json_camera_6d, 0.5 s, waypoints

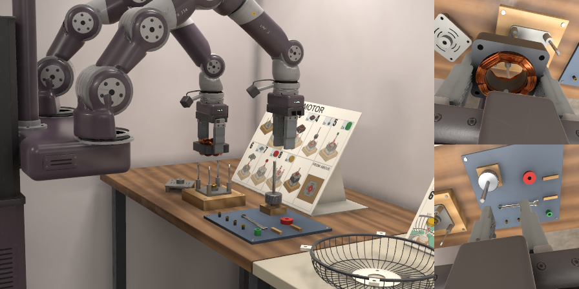R 167 -4 1695, -1 98 18, 49 17 -86, 34. L -18 5 1888, -2 98 19, 49 18 -85, 76. Base. Camera 493, 2 -98 -18
{"right": {"position": [0.167, -0.004, 1.695], "rotation": [0.874, -0.076, 0.480, 0.486, 0.165, -0.858], "gripper": 0.034}, "left": {"position": [-0.018, 0.005, 1.888], "rotation": [0.873, -0.077, 0.482, 0.488, 0.177, -0.855], "gripper": 0.076}, "base": [0.000, 0.000, 0.000]}

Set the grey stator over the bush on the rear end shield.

{"right": {"position": [0.167, -0.004, 1.695], "rotation": [0.874, -0.077, 0.480, 0.486, 0.165, -0.858], "gripper": 0.034}, "left": {"position": [-0.008, 0.026, 1.849], "rotation": [0.873, -0.078, 0.481, 0.487, 0.170, -0.857], "gripper": 0.065}, "base": [0.000, 0.000, 0.000]}
